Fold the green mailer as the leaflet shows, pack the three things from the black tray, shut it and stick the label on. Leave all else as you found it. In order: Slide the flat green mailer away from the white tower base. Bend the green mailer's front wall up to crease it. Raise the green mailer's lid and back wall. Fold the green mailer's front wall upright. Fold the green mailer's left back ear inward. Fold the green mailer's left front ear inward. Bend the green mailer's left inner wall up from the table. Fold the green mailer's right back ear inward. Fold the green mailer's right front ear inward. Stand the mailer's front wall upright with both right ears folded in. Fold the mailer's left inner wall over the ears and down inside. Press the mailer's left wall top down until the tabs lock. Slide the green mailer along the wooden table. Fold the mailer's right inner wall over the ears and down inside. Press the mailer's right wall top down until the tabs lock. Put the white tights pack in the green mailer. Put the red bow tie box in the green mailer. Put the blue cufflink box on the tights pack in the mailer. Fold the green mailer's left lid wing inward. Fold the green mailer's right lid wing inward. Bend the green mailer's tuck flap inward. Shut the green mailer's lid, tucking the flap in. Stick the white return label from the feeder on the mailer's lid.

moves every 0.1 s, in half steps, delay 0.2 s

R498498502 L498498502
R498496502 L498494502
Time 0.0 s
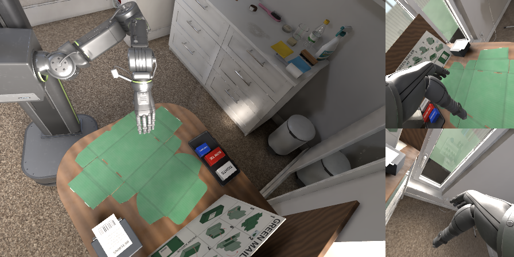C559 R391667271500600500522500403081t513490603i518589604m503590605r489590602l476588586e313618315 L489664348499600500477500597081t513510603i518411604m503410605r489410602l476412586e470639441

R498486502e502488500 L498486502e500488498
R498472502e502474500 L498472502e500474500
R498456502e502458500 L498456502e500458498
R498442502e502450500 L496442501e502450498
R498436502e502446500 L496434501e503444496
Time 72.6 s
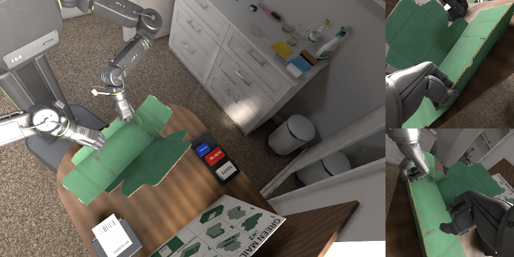C559 R450690330506600501600494507030t513518605i517560605m503560605r490561602l477563592e366624287 L469709371494600508441490580000t515473603i517462604m504465601r490462603l476460592e486652456

R497484416501450492500
R501484439499464492500
R502490466
hold
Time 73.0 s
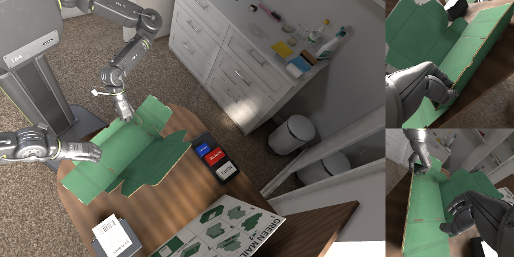C559 R449687317509600504594491533030t513518605i517560605m503560605r490561602l477563592e358619286 L469709371494600508441490580000t516473603i517462604m504465601r490462603l476460592e486652456

hold
R500500500500500500500
hold
Rt504502500i500504501m501501500
R498500500t523512498i501520500m500511503r500504501l499501500
Rt540530488i503538493m500533502r499519501l497507499
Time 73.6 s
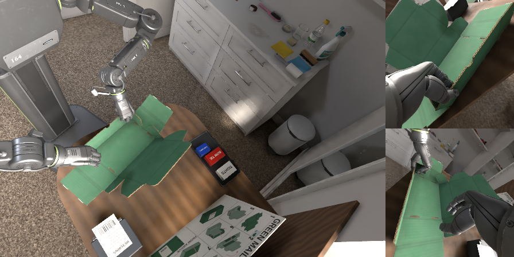C559 R450687316510599504593490536030t513518605i517561605m503560605r490561602l477563592e358619286 L469709371494600508441490580000t516473603i517462604m504465601r490462603l476460592e486652456

Rt539545474i504547482m500549493r498537497l494517496
Rt518552464i504537479m501550482r497547486l492530488
Rt496543467i502521484r497537483l493529485
Rt487526480i501510491
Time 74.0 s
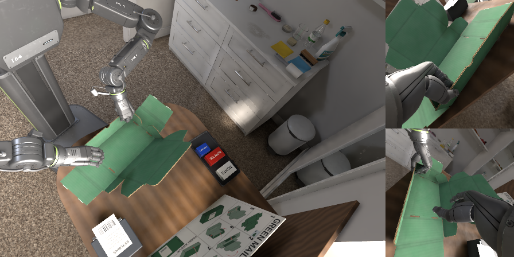C559 R449687316510599504593490536038t557552589i521605595m503601605r488589602l473575590e357619286 L469709371494600508441490580000t516473603i517462604m504465601r490462603l476460592e486652456

Rt491510493i501503498m500503498l499507494
Rt495499503i501495505m500479512r500493505l500500499
Rt495491510i502484513m500433510r502455515l502480511
Rt489485514i502483513m501414476r505421493l509446505
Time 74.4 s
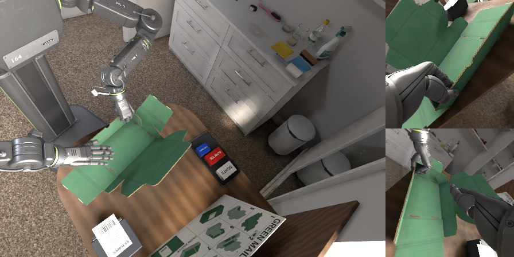C559 R449687316510599504593490536023t549585563i523619583m504623592r486617587l468599576e357619286 L469709371494600508441490580000t516473603i517462604m504465601r490462603l476460592e486652456

Rt483483513i501482511m501437453r506427459l513436479
Rt485489507m501475457r503462449l510456460
Rt490495502i500493504m500497481r501493467l506485467
Rt497498500i500496502m500500494r500501489l502500484
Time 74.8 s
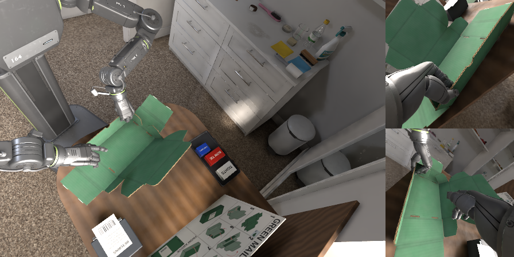C559 R449687316510599504593490536000t534570579i524598599m505534567r491532570l477535572e357619286 L469709371494600508441490580000t516473603i517462604m504465601r490462603l476460592e486652456

Rt499498500m500501495r500500497
R508510479 L496514501
R518526442500502500500t500499500 L500514498
R530544408500506500500 L503514496
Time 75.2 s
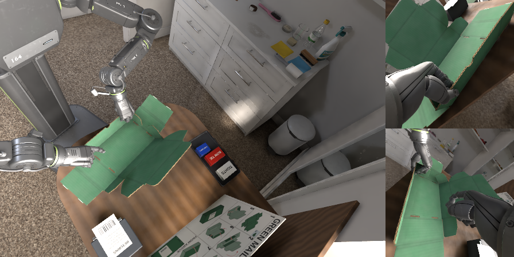C559 R449687315510599504593490536000t528566579i524593602m505534555r492532550l481531547e357619286 L469709371494600508441490580000t516473603i517462604m504465601r490462603l476460592e486652456

R537554385 L507514493
R540560379500506500500
R539564381500506500500 L505514497
R533574404500506498500
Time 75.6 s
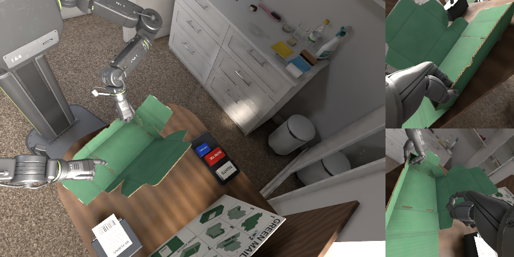C559 R454693302509599504593490534000t528565579i524593602m505534553r492532550l481531546e361627286 L470709370494599508441490580000t516473604i517463604m504465600r490462603l476460592e486652455

R523584441e539556509
R512592478e533552510
R507594507498502500500
R496578522
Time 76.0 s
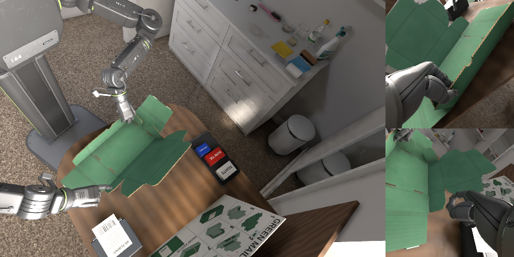C559 R459705287510599504594489532000t528565579i524593602m505534553r492532550l481531546e367636287 L470709370493599508441489580000t516473604i517463604m504465600r490462603l476460592e486652455

R479552529
R465522537i502497501
R456490541i502497501
R459474548498504500500i502498501
